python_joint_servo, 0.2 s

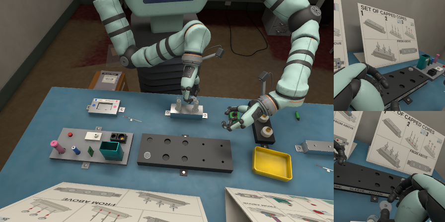R joints 31 -8 -46 106 30 -147 147, 414 40 113, 24 21 -95, 75 -66 4, 7, tips 15 24 90, 15 52 92, 5 37 56. L joints 49 53 -56 81 146 -50 2, 497 120 107, -42 -71 -56, -86 50 1, 16, tips 14 -19 90, 14 -59 92, 5 -36 62. Torso joints 288. Camera 818 -95 618, -59 7 -81, 12 99 -1
right.servo_j([0.541, -0.134, -0.809, 1.846, 0.516, -2.565, 2.573])
right.gripper.move(0.007)
right.move_thumb(0.015, 0.024, 0.090)
right.move_index(0.015, 0.052, 0.092)
right.move_middle(0.005, 0.037, 0.056)
left.servo_j([0.856, 0.924, -0.985, 1.416, 2.545, -0.871, 0.028])
left.gripper.move(0.016)
left.move_thumb(0.014, -0.019, 0.090)
left.move_index(0.014, -0.059, 0.092)
left.move_middle(0.005, -0.036, 0.062)
torso.move(0.288)

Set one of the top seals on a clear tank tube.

right.servo_j([0.563, -0.151, -0.850, 1.820, 0.579, -2.613, 2.664])
right.gripper.move(0.004)
right.move_thumb(0.014, 0.026, 0.089)
right.move_index(0.015, 0.048, 0.090)
right.move_middle(0.006, 0.037, 0.056)
left.servo_j([0.857, 0.924, -0.986, 1.417, 2.543, -0.869, 0.030])
